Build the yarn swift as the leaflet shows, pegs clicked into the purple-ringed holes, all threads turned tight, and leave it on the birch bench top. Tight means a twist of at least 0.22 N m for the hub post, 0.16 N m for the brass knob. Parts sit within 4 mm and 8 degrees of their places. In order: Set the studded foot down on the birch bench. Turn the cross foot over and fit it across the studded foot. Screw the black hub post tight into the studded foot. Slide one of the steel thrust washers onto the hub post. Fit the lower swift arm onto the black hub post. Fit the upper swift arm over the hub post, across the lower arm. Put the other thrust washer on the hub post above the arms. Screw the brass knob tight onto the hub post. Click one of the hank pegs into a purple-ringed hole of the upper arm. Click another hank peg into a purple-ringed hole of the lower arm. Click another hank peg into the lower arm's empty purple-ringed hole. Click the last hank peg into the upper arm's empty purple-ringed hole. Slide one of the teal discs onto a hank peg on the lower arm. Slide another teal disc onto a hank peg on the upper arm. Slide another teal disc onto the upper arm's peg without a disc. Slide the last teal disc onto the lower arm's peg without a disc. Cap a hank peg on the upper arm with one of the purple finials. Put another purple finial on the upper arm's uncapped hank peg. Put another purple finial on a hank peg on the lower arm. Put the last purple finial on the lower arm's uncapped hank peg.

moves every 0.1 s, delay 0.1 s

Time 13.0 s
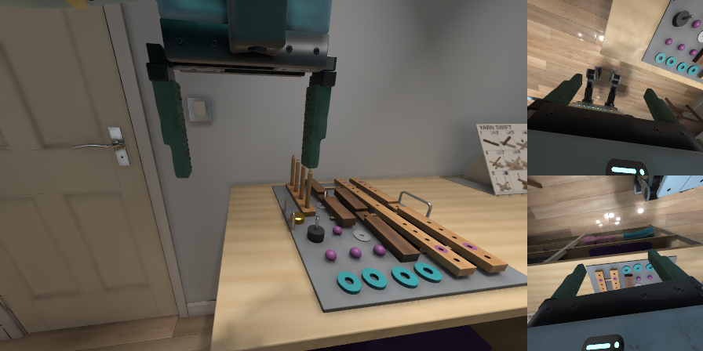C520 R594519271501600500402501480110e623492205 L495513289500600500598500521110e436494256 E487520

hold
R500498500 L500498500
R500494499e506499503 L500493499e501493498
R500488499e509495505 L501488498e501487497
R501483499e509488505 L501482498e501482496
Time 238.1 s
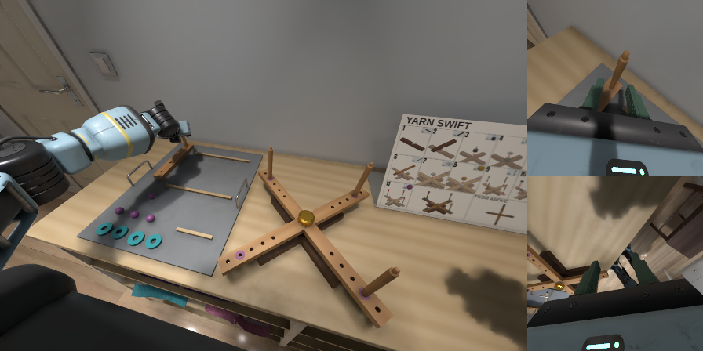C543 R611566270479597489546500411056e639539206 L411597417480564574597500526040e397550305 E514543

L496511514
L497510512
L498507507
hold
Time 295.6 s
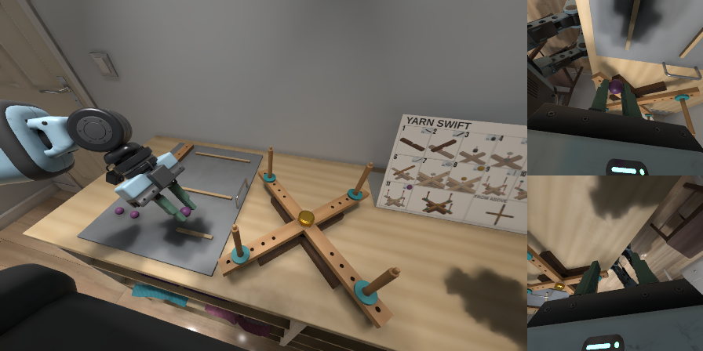C543 R611567270479597489546500411056e639539206 L458582306545587480541500591023e365535278 E514543

L543471481499519500500e534476533
L541471482500518499500
L536475484500516499500
L526482488500511500500
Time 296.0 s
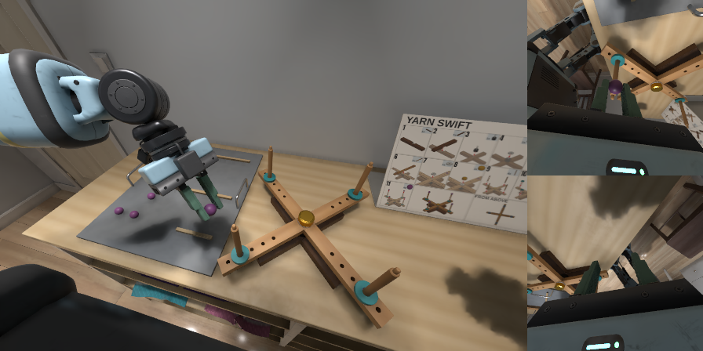C543 R611566269479597489546500411056e639539205 L478568297537587467566500575023e383522294 E514543

L516488493500507500500
L507494497
L502499499
hold
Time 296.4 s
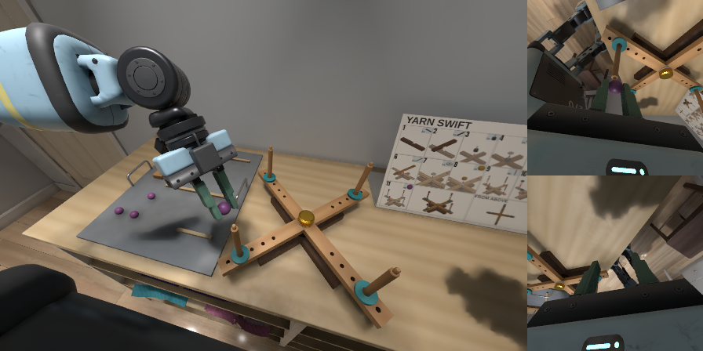C543 R611566269479597489546500411056e639539205 L482565295535587465571500571023e388519297 E514543

hold
hold
L505503494
L509506489499500500500
L510508488
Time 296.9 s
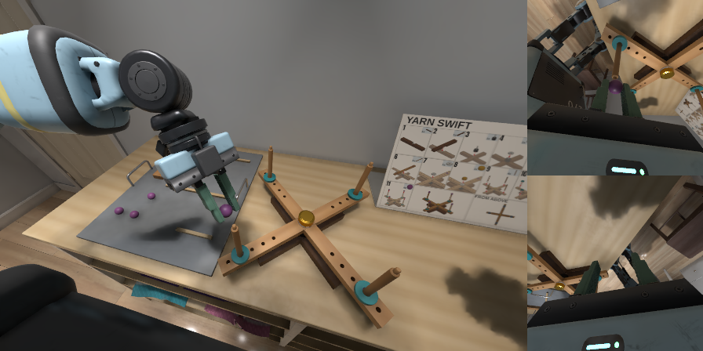C543 R611566269479597489546500411056e639539205 L484566293535587465571501571023e390519298 E514543

L508508491
L504508495500500499500
L501509498
L500509500e499501500
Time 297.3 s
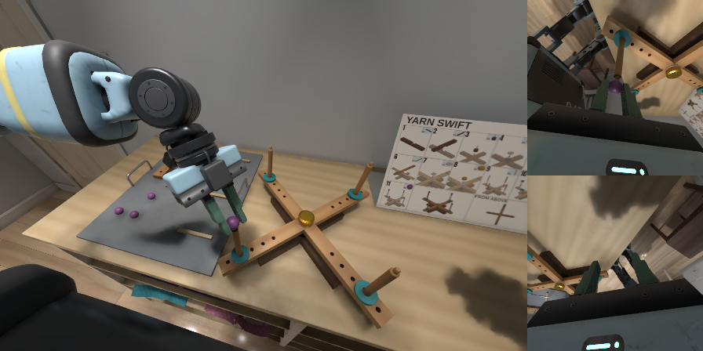C543 R611566269478597489546500411056e639539205 L486570290535586464571500571023e391521299 E514543

L500508500
L500505500
L500502500
hold
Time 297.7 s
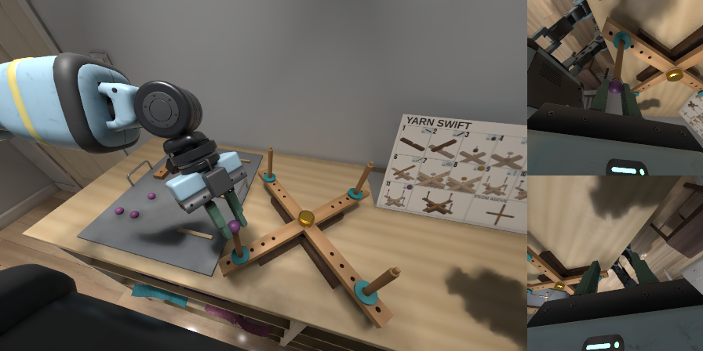C543 R611567270479597489546500411056e639539205 L486572291535586464571500571023e391521299 E514543

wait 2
L501500501500501500500
L501500502
hold
L500501501500500500517
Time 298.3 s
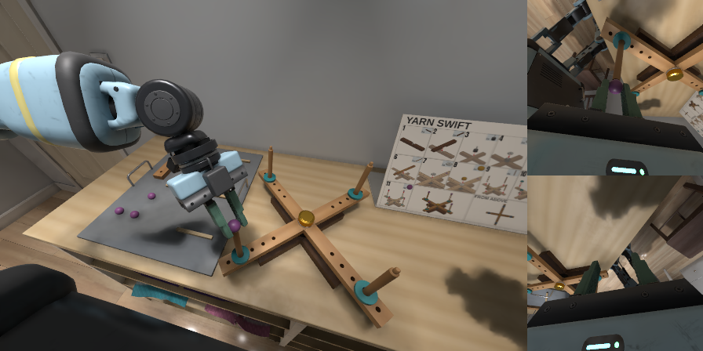C543 R611566270479597489546500411056e639539206 L486572291535586464571501570023e391521299 E514543

hold
hold
hold
hold
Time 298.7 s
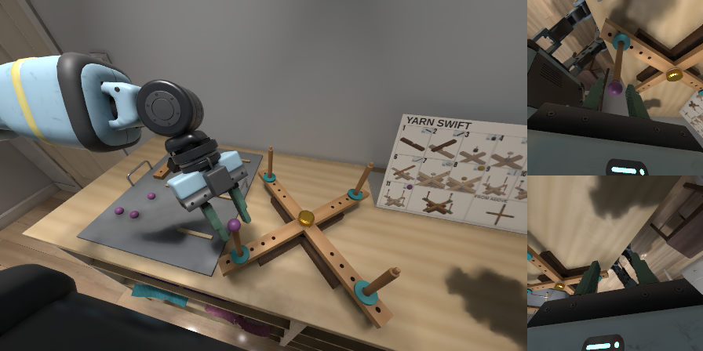C543 R611566270478597489546500411056e639539205 L486572291535586464571501570040e391521299 E514543

hold
L494488505
L486479511500499500500
L473489516500491499500
L461506519499483499500
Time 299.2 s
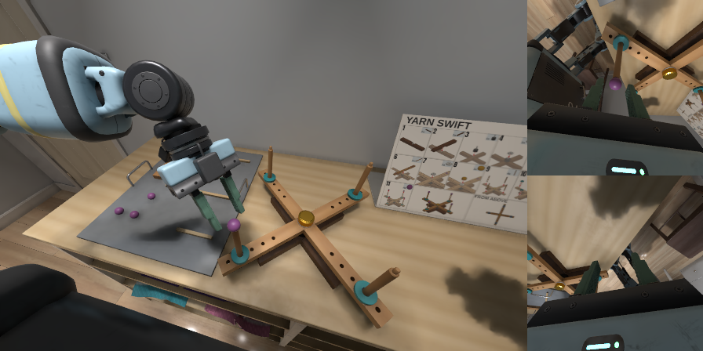C543 R611567270478597489546500411056e639539205 L480567295537586466568500574040e385522295 E514543

L454517520499480499500e455521465
L453521520499479498500e457522460
L453522520499478498500
L453522520499478498500
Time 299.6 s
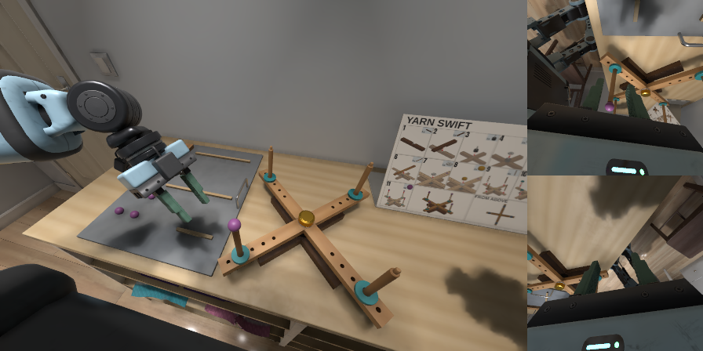C543 R611566270478597489546500411056e639539205 L460575304549584478541500591040e366532279 E514543

L452522520500479499500
L452522521500479499500
L451522521500478499500
L451522521500478498500
